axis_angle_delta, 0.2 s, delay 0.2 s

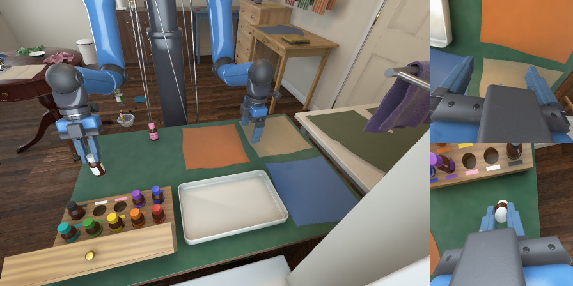R 542 -283 135, 34 0 -94, -1 -100 0, 21. L 498 244 112, 0 0 -100, -100 0 0, 94. Base. Camera 1023 -44 569, -71 21 -67, 25 97 3

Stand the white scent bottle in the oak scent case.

right position: 7.7 0.5 0.0; rotation: 0.01 -1.00 -0.05 0.2; gripper: 0.0
left position: 0.0 0.0 0.0
base: 0.0 0.0 0.0
